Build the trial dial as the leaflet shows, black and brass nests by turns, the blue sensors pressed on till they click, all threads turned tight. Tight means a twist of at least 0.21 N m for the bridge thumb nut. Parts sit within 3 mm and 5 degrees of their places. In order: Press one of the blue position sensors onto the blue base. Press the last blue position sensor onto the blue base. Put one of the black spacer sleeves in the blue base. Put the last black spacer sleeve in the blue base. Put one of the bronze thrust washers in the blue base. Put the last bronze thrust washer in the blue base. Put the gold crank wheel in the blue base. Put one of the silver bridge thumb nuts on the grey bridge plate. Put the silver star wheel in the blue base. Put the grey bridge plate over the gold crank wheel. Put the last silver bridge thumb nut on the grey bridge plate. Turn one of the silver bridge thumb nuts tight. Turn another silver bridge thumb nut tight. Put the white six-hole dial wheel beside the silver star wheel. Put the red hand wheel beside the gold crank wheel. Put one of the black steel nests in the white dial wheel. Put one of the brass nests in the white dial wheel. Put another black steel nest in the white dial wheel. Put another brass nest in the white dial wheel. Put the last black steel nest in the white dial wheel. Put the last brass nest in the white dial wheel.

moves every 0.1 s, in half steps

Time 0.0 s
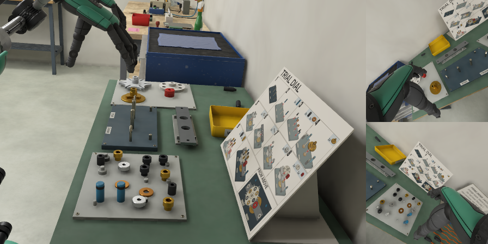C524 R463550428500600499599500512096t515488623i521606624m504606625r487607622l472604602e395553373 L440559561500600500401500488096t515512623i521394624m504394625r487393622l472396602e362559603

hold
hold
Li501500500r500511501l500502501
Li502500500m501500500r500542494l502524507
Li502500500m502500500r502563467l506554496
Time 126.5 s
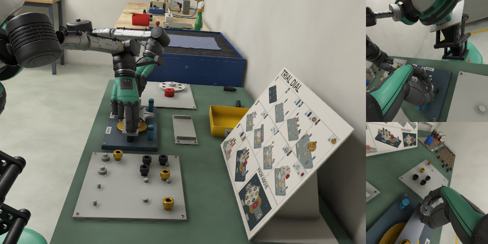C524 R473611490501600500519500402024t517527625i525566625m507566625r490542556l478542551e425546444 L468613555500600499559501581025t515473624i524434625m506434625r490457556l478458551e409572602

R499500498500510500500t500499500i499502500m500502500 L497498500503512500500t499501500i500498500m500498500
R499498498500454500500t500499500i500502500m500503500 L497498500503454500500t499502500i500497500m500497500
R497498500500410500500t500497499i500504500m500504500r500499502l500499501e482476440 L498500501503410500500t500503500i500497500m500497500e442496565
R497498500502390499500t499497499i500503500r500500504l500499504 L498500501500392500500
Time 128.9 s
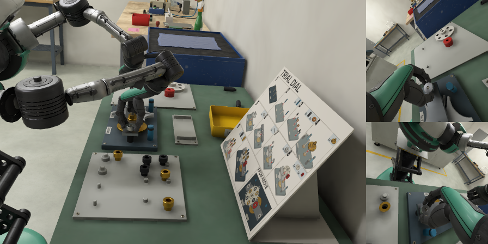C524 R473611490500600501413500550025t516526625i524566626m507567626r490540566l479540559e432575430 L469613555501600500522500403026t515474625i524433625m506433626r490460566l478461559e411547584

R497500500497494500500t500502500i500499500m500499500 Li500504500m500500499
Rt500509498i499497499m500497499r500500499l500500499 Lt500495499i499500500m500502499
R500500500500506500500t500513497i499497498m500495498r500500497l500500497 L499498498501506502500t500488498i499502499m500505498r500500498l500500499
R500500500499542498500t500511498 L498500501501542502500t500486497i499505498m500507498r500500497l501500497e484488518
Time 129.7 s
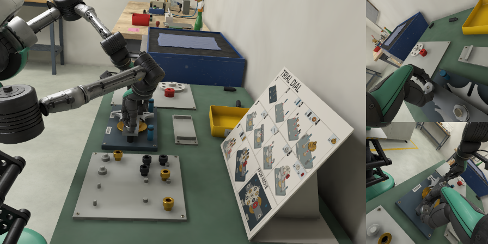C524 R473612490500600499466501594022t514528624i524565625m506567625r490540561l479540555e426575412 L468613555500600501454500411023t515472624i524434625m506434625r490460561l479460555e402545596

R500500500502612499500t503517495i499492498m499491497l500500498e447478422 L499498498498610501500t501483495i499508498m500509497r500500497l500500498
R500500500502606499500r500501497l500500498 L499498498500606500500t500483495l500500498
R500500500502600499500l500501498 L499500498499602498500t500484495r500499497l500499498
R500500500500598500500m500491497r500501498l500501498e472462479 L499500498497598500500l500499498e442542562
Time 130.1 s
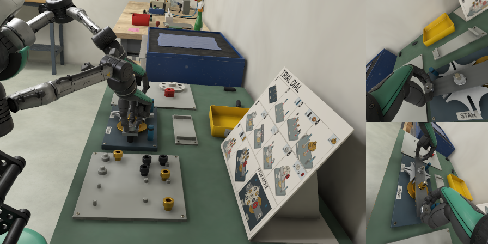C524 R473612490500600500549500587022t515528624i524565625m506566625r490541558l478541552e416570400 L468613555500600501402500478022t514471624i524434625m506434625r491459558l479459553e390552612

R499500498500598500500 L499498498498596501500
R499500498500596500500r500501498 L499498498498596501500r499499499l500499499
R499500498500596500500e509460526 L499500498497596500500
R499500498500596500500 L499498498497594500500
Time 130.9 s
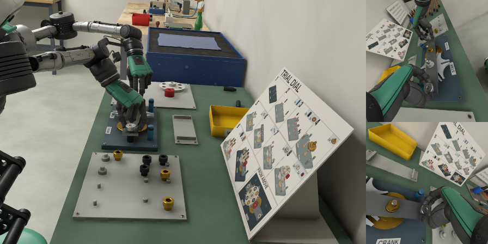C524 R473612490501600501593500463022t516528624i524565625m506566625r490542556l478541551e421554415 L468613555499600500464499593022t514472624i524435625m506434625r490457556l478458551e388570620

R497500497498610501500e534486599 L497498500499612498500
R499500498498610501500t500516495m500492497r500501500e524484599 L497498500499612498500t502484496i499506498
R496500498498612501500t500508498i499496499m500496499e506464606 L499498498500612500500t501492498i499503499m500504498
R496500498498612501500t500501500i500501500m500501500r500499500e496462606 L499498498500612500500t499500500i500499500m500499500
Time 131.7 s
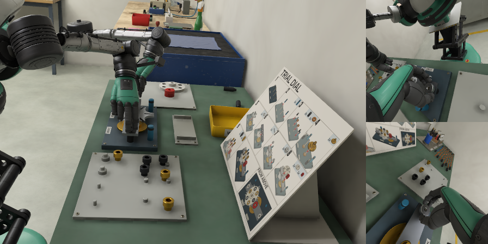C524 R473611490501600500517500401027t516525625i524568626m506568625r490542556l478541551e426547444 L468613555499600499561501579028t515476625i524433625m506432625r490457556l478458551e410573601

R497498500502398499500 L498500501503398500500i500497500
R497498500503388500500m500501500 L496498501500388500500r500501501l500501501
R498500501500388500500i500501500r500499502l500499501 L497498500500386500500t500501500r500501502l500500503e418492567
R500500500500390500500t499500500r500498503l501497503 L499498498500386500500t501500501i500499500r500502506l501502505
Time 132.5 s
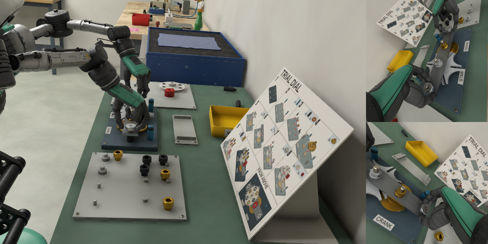C524 R473611490500600500599500515032t516523625i524571626m506570625r491540562l478539556e415552408 L468613555499600501422499563033t515477625i524429625m506429625r490461563l479461558e384568622

R502500499503404500500e480542447 L500500497500404500500
R502500499503406500500r500500502 L502498499500404500500r500499501
R502498499503408500500r500500502l501500502 L500498500502406499500r500499501
R503500500501406502500e519568492 L500500500502404499500r500499501e548464461
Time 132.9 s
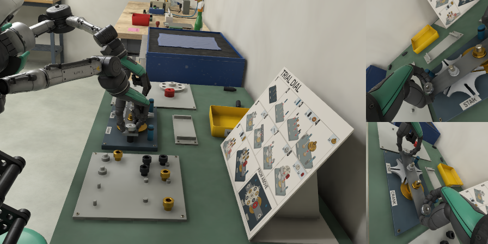C524 R473612490500600500566500575033t515523625i524571626m506571625r491540564l479539558e413561400 L468613555500600500400500498033t515477625i524429625m506429625r490460565l479461559e387563619

R503500500502402499500r499500502e533582509 L502500499500402500500
R502502499503398500500l500500501 L502500499501396502500e565456434
R502500499501392502500 L500502500501392502500
R501496502500388500500 L498496501503390500500
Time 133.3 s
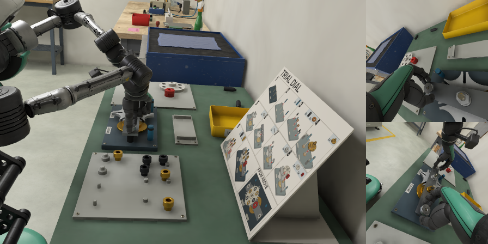C524 R473611490499600500487500599033t515523625i524571626m506571625r490540566l479539560e421573405 L469613555501600499435500424033t515477625i524429625m506429625r490460566l479461559e399555607

R498500501500388500500 L497502503501388502500e560474415
R501500502500388500500t500506500i500494500m500495500 L498502501501388502500t500494500i500504501m500505500e544450402
R500500500500388500500 L499498498501388502500e539458402
R500500500500410500500t500505500i500494500m500495500 L499496498501408502500t500495500i500505500m500505500e526476425
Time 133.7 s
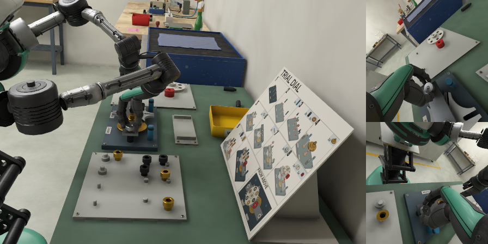C524 R473612490500600501419499559025t516526625i524566626m506567625r490540566l479539560e431576425 L468613555501600500510500401026t515473625i524432626m506433626r490460566l479461559e409548588

R498498501499452498500t500499500i500494500m501500500 L498498501501452502500t500501500i500507500m500505500
Rt499502500i500498500m500499500 Lt501496499i499503499m500502499
Rt499509498i500497499m500497499r500500499l500500499 Lt502488497i499504498m500504498r500500499l500499499
Rt500516496i499495498m499494498r500500497l501500497 Lt503481495i498506498m500505497r500500497l500500497
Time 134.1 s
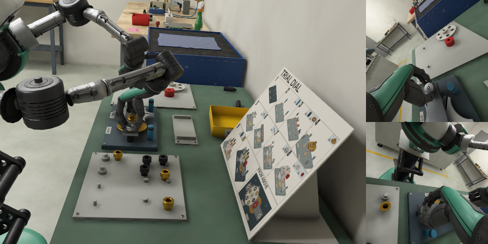C524 R473611490500600500413500549024t516526625i524564626m506566625r490540566l479539559e433575431 L468613555500600501523501403024t514474625i524435625m506435625r490460565l479461559e411547583

L499500498t503480494i499508498m499506497l501500497
R500498503500506500500t500515496i499494498m500493498r500500497l501501497 L499498498498504501500i499509498m499507498r500500497l501499497
R500498503499542498500r500500497l501500497 L498498501498540501500t502482495r500500497l501499498
R500500500499584498500t500516495i499493498m500492497l500500498e476500419 L498500501499584498500t502483495i498510497r500500497l500500498e464480545
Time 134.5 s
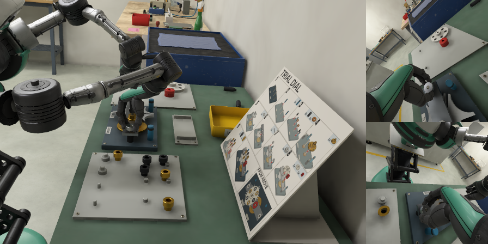C524 R473612490500600499424501565022t517528625i524563625m506565625r490540561l479539555e432576428 L468613555499600500502500400022t515471624i525435626m505435625r490460561l479460555e410547585

R500500500500606500500t499518495i498492498r500500497l500500498 L498498501499606498500t501483495m500507497r500500497l500500498
R500500500500612500500t500518495m500491497l500501498 L500498500500610500500
R500500500500614500500r500501497l500501498e447486406 L500500500500610500500t500483495r500499497l500499498e441508579
R502500499502612499500l500501498 L499500498500610500500e438530589
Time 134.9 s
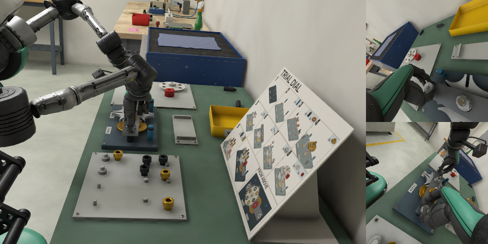C524 R473612490500600499485501599021t516528625i524563626m507566625r490540559l478540553e423574408 L468613555500600500437500423022t516471624i524435625m505435625r491460558l479460553e399545600

R502500499502606499500r500501498 L499498498500606500500
R502500499502600499500 L500498500498600501500t500483495r499499499l500499499
R500500497500598500500i499491497m499490496r500501499l500501499 L499498498498596501500
R500500497500598500500e485460494 L499498498500596500500
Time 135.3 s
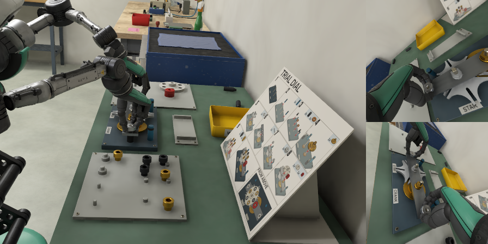C524 R473612490499600500564500577021t516528624i524563626m506566625r490541557l478541551e415569399 L468613555499600500400499495022t515471624i524434625m505434625r490458556l478458551e387555616

R500500497500598500500 L499498498499596498500r500498499
R499500496500596500500r500501499 L499498498497596500500
R499500496498594501500e520464540 L500498497498594501500
R499500496498596501500 L500498497500594500500
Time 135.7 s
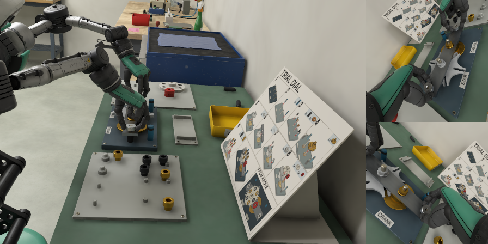C524 R473612491500600502598500518021t516529624i524563625m506566625r490542556l478541551e416561403 L468613555499600500420499560022t514472624i524435625m505435625r490457556l478458551e383564621

R499500496497598500500e534462573 L499498498499596498500e529546495
R499500496497602500500 L499498498499602498500
R499500496498608501500e536474595 L499498498500608500500
R498500494500612503500 L499498498500612500500e576512451
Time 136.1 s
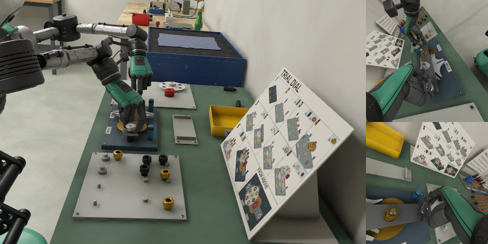C524 R473612491501600502589500454021t517528625i524563625m506566625r490542556l478541551e424554420 L469613555499600500473499596022t514471624i524435625m505435625r490457556l478458551e392571618

R496500495497612503500t500517495r500501500e523478605 L499498498499612498500t501483495i498508498
R495500497495612504500t500508498i499496499m500496499e503456608 L499498498499612498500t500492498i499504499m500503499
R495500497497612503500t500501500i500501500m500501500r500499500e493458606 L499498498502612499500t499500500i500501500m500499500
R496498498498584501500t499500500i500501500m500502500r500499500 L499498498502584499500t500501500i500499500
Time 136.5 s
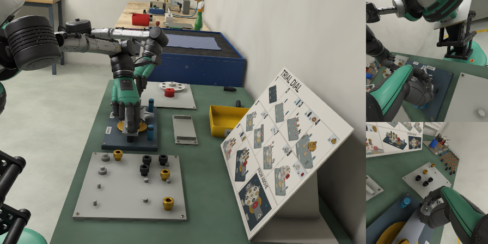C524 R473612490502600500519500402024t517526625i525564626m506566625r490542556l478541551e426547442 L469613555500600499559501580024t515473625i524434626m505434625r490457556l478458551e408572604

R496498498500540503500t499500500i500502500m500503500 L499498498503540500500t500501500i500498500m500498500
R496500498501482502500t500499499i500502500m500503500e494490489 L497498500503482500500t500501500i500498500m500498500
R497500500500428500500t500498499i500503500m500503500 L497498500503428500500t499503500i500497500m500496500e453492553
R496498501500398500500t499497499i500505500m500503500r500498502l500499501 L496498501501398502500t499503500i500497500m500498500
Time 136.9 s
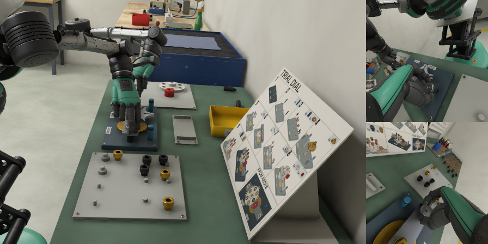C524 R473612490501600500542500409030t517523624i525567626m506570625r490542556l478541551e424545442 L469613555500600500538500592030t514476625i524431626m505431625r490457556l478458551e407572605

R496498501500388500500t498498500i499504500m500501500r500499506l501498505 L497498500500388500500t500503500r500501501l500500501
R499500498501388502500t499499500r500500505l500499504 L499500498500386500500m500499501r500502504e418494567
R500500500501388502500r500500503l500499503 L499500498500386500500t501500500r500501503l501502505
R500498500502392499500t499501500r500500502l500500502 L499498498499392498500m501499500r500501506l500501503
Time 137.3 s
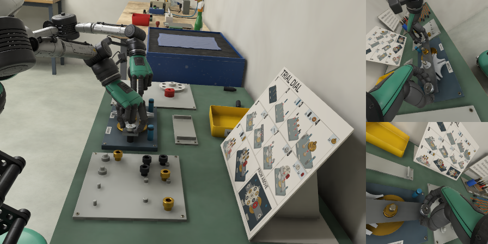C524 R473612490500600500595500470033t516522624i524571626m506571625r490541562l478539556e420545422 L468613555499600501458499591033t515477625i524429626m505429626r490458559l479460554e391570618

R497498500502398499500 L497498497499398498500r500501505l501503504e446482528
R499498498503402500500r500500502l501500502 L499498498499402498500r500500504l501502503
R500498500503404500500r500500502 L500498497500402497500r500500502l501501503
R502500499503404500500l500500502e480544447 L500500497502404499500r500500502
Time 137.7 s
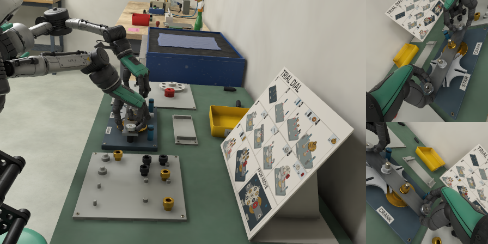C524 R472612490500600500591500541033t515523624i524571626m506571625r490541564l479539558e414554404 L468613555500600500409500540033t515477625i524429626m506429625r490459564l479462558e383567622

R503500497503406500500r500500502l500500502 L500500497500406500500e518464481
R502498499503408500500 L500500500500406500500l500499501
R503496500503406500500 L500496500502404499500
R503498500501402502500e533582509 L500498500502400499500
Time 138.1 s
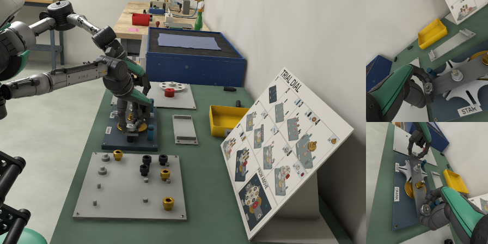C524 R473611490500600500544500590033t515523624i524571626m506571625r490541566l479539559e414563399 L468613555500600500404500473033t515477625i524429626m506429625r490459566l479461559e389560617

R502500499500398500500 L500500500501396502500
R502502499501394502500 L501500502501392502500
R501500502501390502500 L500500500501390502500e570476418
R500500503501388502500 L499502498501388502500e563478413
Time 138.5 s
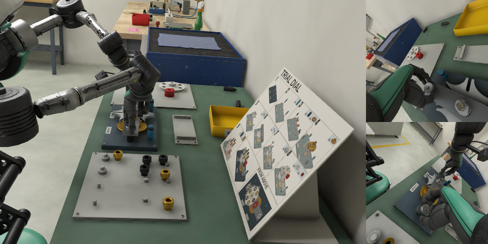C524 R473612490500600500468500595033t515523624i524571626m506571625r490541566l479539559e424575409 L469613555501600499452500412033t515477625i524429626m506429625r490459566l479461559e402553602

R498498501500388500500t500505500i500494500m500495500 L497502500501388502500t500494500i500506500m500505500e550466406
R500500500500388500500 L497500500500388503500e539468409
R500498500500408500500t500505500i500494500m500495500 L497496500501408502500t500494500i500506500m500505500e525474426
R498498501499452498500t500499500i500494500m500500499 L497498500501452502500t500500499i500502499m500505500
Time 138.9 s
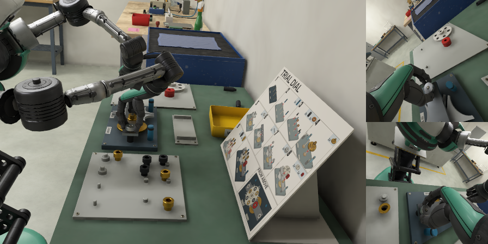C524 R473612490500600501414500551024t515526625i524565626m506566625r490541566l479539559e432575429 L468613555500600501521500402025t514474625i524434626m506434626r490459566l479461559e411547584

R498498501497486500500t500502499i500498499m500499499 Lt501493498i499504499m500502499
Rt501510498i499496499m500496499r500500499l500500499 L499498498t502486496i499506498m500504498r500500498l500500498
Rt501515497i499495498m500493499r500500497l501500497 Lt503479495i498509498m500506497r500500497
R500500500499520498500t500510498i499497499m500496499 L500498500500520500500t503481495l501500497
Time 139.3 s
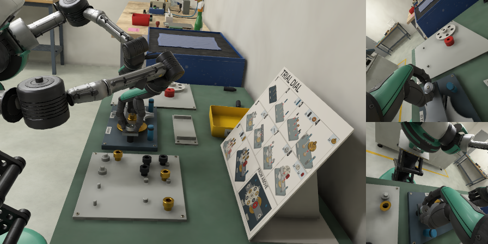C524 R473612490500600500413500550023t515527624i524564626m506566625r491541564l479539558e433575432 L468613555500600501521501402023t514472624i524434626m506434625r490459563l479461557e411547583

R499500498499564498500t500510497i499495498m500495498r500500497l501501497e483500434 L500498500500562500500i498510497m500507497r500500497e474484531
R497500500500598500500t501512497i499494498m500494498r499500497 L498498501500596500500t503483495r500500497l501499498
R497498500500610500500t502513497l500500498e456496394 L500498500500610500500t502485496m500506498l500500498e449488570
R500498500500612500500t503514496i499494498m499493497r500500497l500500498 L500498500500612500500t502483495m500506498r500500497l500500498
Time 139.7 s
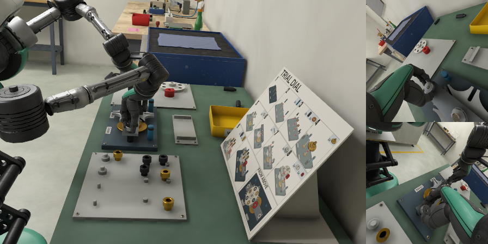C524 R473612490500600499465501594022t514528624i524564625m507566625r490540561l479540555e427575415 L468613555500600500454500411023t514472624i524434626m506434625r490459560l479460555e404545593

R499500498502612499500t504516496i499493498m499492497l500500498e445480413 L499498498500612500500l500500498
R499500498502610499500t504517495i499492498m500491497r500501497l500501498 L499498498498608501500r500499497l500499498e441544589
R499500498502604499500l500501498 L500498497498602501500m499507497l500499498
R499500498500600500500t503516496m500491497l500501498 L500498497500598500500t502485495i499510497
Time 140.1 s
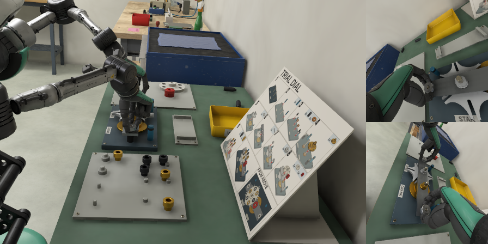C524 R473612490499600500542500591021t515528624i525564625m507566625r490541557l478541552e417571400 L468613555499600500405499470023t514472624i524434626m506435625r490459557l479459552e392552611

R497498500500598500500r500501499e479460486 L500498497500596500500t502486497i499509498m500505498r499499499l500499499
R497500500500596500500 L499498498498596501500t503488497i499508498
R499500498499596498500 L497498497497596500500t503487496r499499499e468538531
R499500498499596498500r499501499 L497498497497594500500t503485496i499509498m500506498r500499499
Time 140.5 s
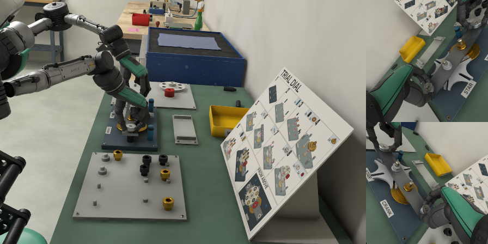C524 R473612490499600501591500542021t515529624i525564625m506566625r490542557l478541551e415563400 L469613555499600500408499538023t514472624i524435626m506434625r490458556l478458551e383561620

R499500498499596498500e523458551 L497498497499594498500t503483495
R499500498499596498500 L497498497499596498500t503482495i499510497m500507497
R499500498497598500500 L499498498500600500500t504482495
R499500498498604501500e536472589 L499498498500606500500e558538476
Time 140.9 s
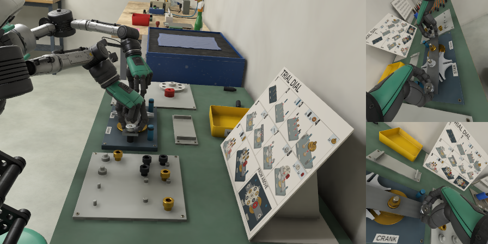C524 R473612490500600501598500482021t515529624i525564625m506566625r489543556l478542551e421556413 L469614555499600500447499585022t514472624i524435626m506435625r490457556l478458551e387567620

R497500497498610501500 L497498500500610500500
R497500497497610500500e528482601 L497498500497612500500
R496500498497610500500t501509498i498494499m500495498e512464606 L499498498500612500500t502488497i499507498m500505498e580502433
R497498500497612500500t500503500i499498500m500499500e502464607 L497498500502612499500t501497499i500502499m500502499
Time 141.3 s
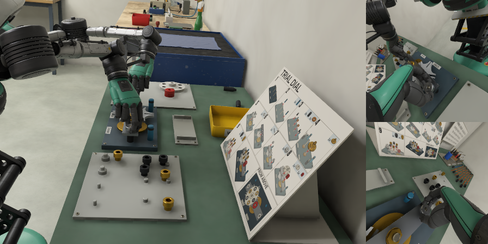C524 R473612490501600501546500411022t517528625i525565626m506565625r489543556l478542551e426550434 L469614555500600500534500594023t515472624i525434626m506434625r490457556l478458551e402572610

R499498498498602501500t499500500i500501500m500501500 L496496498502602499500t500501500i500499500m500499500
R497498500500560500500t499499499m500502500 L497498500500562500500t500501500m500499500
R499498498500510500500t500499499i500502499m500503500 L497498500500512500500t500501500i500498500m500498500
R499498498500452500500t501498500i500502500m500503500e490482472 L497498500503452500500t500502500i500498500m500497500e474494534
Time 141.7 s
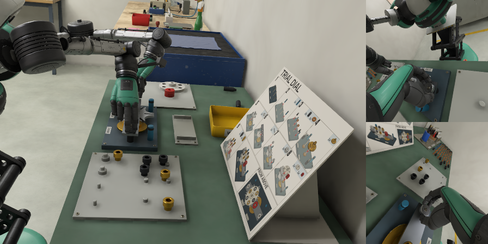C524 R473612490501600500517500401027t516525624i525567625m506568625r489543556l478542551e427550444 L468614555500600499562501579028t514475625i525433625m506433625r490457556l478458551e411573600

R497498500502410499500t500497500i500505500m500504500r500499502l500499501 L497498500501410502500t500503500i500496500m500497500
R497498500502392499500t500497500i499504500m500502500l500499503e476478419 L496498501500390500500i500497500m500499500e424496577
R497500500500388500500t499498500r500498506 L497498500500386500500m500499500r500500503l500501501
R500498500500388500500t499500500r500499504l501499506 L499498498500386500500i499499500r500501503l501502505
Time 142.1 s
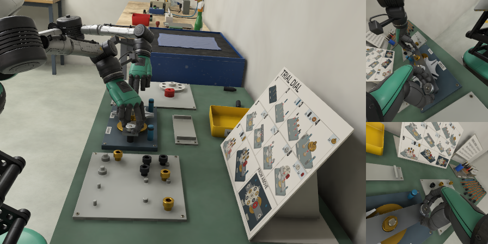C524 R473612490500600500582500443033t515522624i524571625m506571625r490541561l478540554e422546429 L468613555499600501488499599033t514478624i525430625m506430625r490457558l478459552e397571614

R500498500502390499500 L499500498499388498500r500502507l500501504e427488546
R499498498502396499500r500500502l500500503 L499498498499394498500m500499501r500501504l500501503
R499498498503402500500l500500502 L499496498499400498500t501500500r500499504l500500502
R500500500501404502500r500500502 L500500497500402497500r500500502e471476508
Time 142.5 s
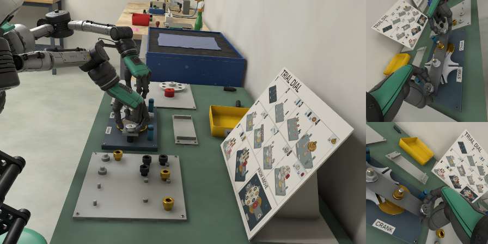C524 R473612490500600500599500515033t515523624i524571625m506571625r490540563l478540559e417552409 L468613555499600500422499563034t515478624i524429626m506429626r490458563l478460556e384569622

R502500499501404502500r500500502 L500500497500402497500r500500502l501500502
R502500499503404500500r500500502e481538454 L500498497500404500500
R502498499503406500500 L500498500500406500500r500501501l500500502
R502498499503408500500r500500501 L500498500502406499500r500501501
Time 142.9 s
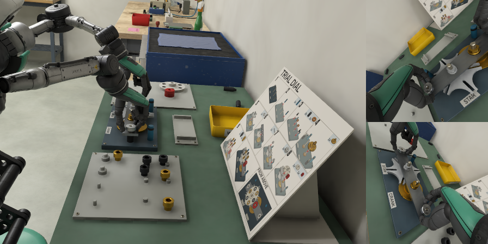C524 R473612490500600499566501575033t515523624i524571625m506571625r490540565l478540559e413560400 L468613555499600500400499498034t515478624i524429626m506429626r490459565l478460559e385563620

R503500497503406500500e523568500 L500500500502402499500r500501501l500500501e552456453
R503500497501400502500 L502500499500400500500
R502502499501394502500 L500500500501394502500
R501500502502390499500 L500500500501390502500e573472418
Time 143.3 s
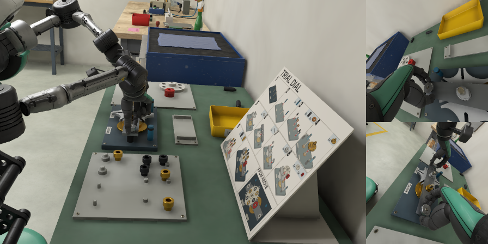C524 R473612490499600499507501600033t515523624i524571625m506571625r490540566l478540559e420572404 L468613555500600499421500438034t515478624i524429626m506429626r490460566l478461559e397555608

R501500502502390499500 L500500500503388500500
R500498500500388500500t500502500i500498500m500498500 L497500500501388502500t500497500i500503500m501503500e556476413
R500500500500388500500t500505500i500495500m500495500 L496502498500388503500t500495500i500505500m501506500e542466409
R500498503500394500500i500495500m500495500 L497498500501394502500t500495500i500506500m500506500e530466414
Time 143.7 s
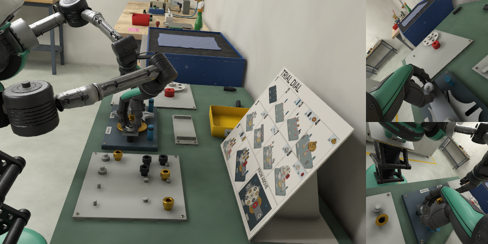C524 R473612490500600501425500567027t515526624i524568625m506568625r490540566l478540559e430575422 L468614555500600500502500400027t515474625i524433626m507433626r490460566l478461559e409549590

R498500501498430501500t500505500i500495500m500495500 L499498498501430502500t500495500i500506500m500506500e520484442
R498498501497472500500t500499500i500495500m500500499 L500496500500472500500t500498499i500502499m500502499
Ri500495500m500501500 Lt501492498i499504499m500505498r500500499l501500499
Rt499505499i500499500m500498500 Lt502485496i499506498m499507497r500500497l501500497
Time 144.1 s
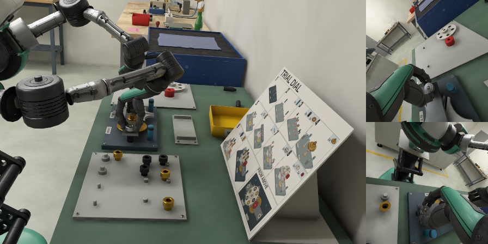C524 R473612490500600500413500549026t516524625i524563626m506567625r490540566l478540559e433575431 L468613555500600500523500403024t515473624i524434626m507435626r490460565l479461559e411547583

Rt500514497i499497499m500494499r500500498l501500499 L499500498t502482495i499508498m499508497
Rr500500497l501500497 Lt502482495i499509497m499509496r500500497l500500497
R500500500t500513497i499496498m500495498 Lr500500497
Rt500514497i499495498m500494498r500500497l501500498 Ll500499498
R500500500r500500497l501500498 Li498509498r500500497l501499498
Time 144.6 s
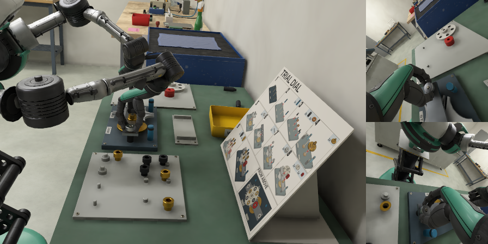C524 R473612490500600500413500549022t516527625i524564625m507565625r490540562l479540556e433575431 L468613555500600500523500403022t515472624i524435625m506436625r490460561l479460555e411547583

Rt500514496l500500498
Rt500514496i499494498m499493497r500501497l500500498 Lr500499497l500499498
Rt500515496l500500498
R500500500500520500500t500516496i499493498m499492497r500501497l500501498 L499498498500520500500
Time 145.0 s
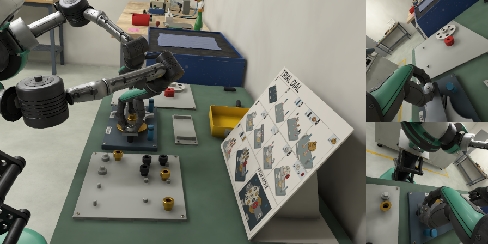C524 R473612490500600500413500549022t516527624i524564625m506565625r490541559l479540554e433575431 L468613555500600500523500403022t515472624i524435626m506436625r490459558l479459552e411547583

R500500500499562498500t500517495i499492498m500491497l500501498e484500439 L500498500500564500500r499499499l500499499e474484531
R500500500499596498500r500501498 L500498500500598500500
R500500500500610500500l500501499e457496396 L500498500500608500500e447488568
R500502500503614500500r500501499l500501499 L500498500500610500500m501508497r500499499
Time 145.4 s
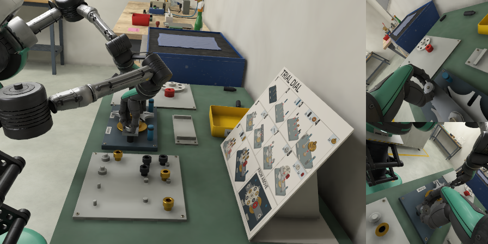C524 R473612490500600499456501590022t516528624i524564625m506566625r490542557l478541552e427575415 L468613555500600500463500407022t516472624i524435626m505436625r490458557l478458551e404545593

R502500499502614499500e445482413 L499498498500610500500e437512582
R502500499500610500500 L499498498500608500500e440538588
R502502499500604500500 L499498498498602501500
R502502499502598499500 L499500498498598501500
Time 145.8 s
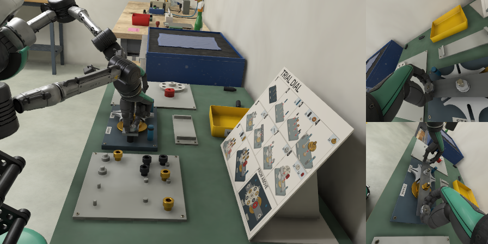C524 R473612490499600499534501594022t516528624i524563625m506565625r490542556l478542551e417570401 L468613555500600500408500461022t516472624i524434626m506435625r490458556l478458551e391551611

R500500497502596499500 L500500497500598500500
R500502497500598500500 L500498497498596501500
R500502497500596500500e503456523 L499498498498594501500
R500500497500594500500 L499498498498594501500
